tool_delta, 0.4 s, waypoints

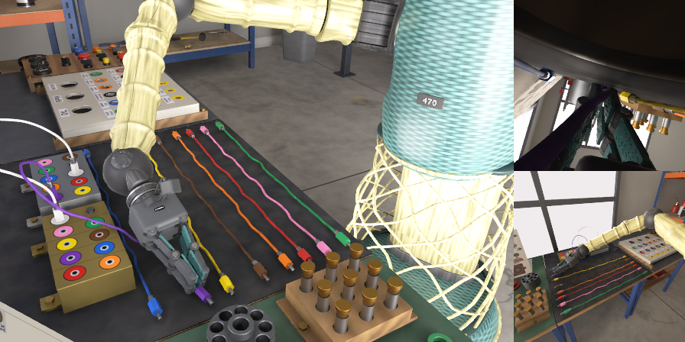R -98 501 528, 57 38 -73, 79 0 61, 8. Base. Camera 531, 0 51 86, 100 0 0

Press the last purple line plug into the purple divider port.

R486499494499505499492 B500500500
